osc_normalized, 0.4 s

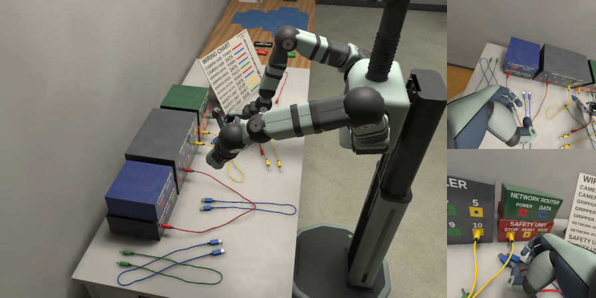R 562 -143 872, 35 45 -82, 79 -61 0, 14, tips 14 20 90, 14 58 91, 5 37 62, -8 34 56. L 477 315 1151, -11 -84 -52, -64 -35 69, 14, tips 14 -21 90, 14 -58 91, 5 -36 62, -8 -33 55. Base. Camera 292 1127 1867, 17 -74 -65, -98 -21 -1

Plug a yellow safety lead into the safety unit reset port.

[0.032, -0.021, -0.016, 0.014, -0.008, 0.014, 0.64, 0.000, 0.000, 0.000, 0.000, 0.000, 0.000, 0.000, 0.000, 0.000, 0.000, 0.000, 0.000, 0.000, 0.000, 0.000, 0.000, 0.000, 0.000, 0.65, 0.000, 0.000, 0.000, 0.000, 0.000, 0.000, 0.000, 0.000, 0.000, 0.000, 0.000, 0.000, 0.000, 0.000, 0.000]
